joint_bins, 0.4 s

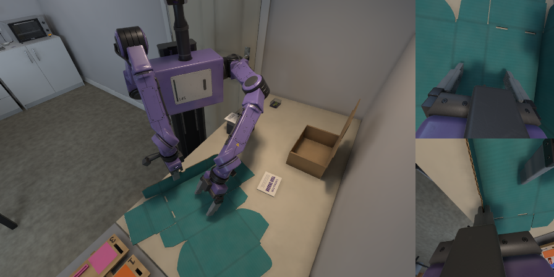R joints 149 -5 5 115 14 -39 -86, 454 -199 66, 0 0 -100, 98 18 0, 3. L joints 97 -3 58 55 -29 -52 -31, 590 -124 31, 6 -49 -87, -99 -13 0, 94. Torso joints 690. Base. Camera 976 -211 725, -70 22 -68, 35 93 -6

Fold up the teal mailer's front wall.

129 128 129 130 129 130 130 0 124 127 127 125 127 131 125 255 128 128 128 128
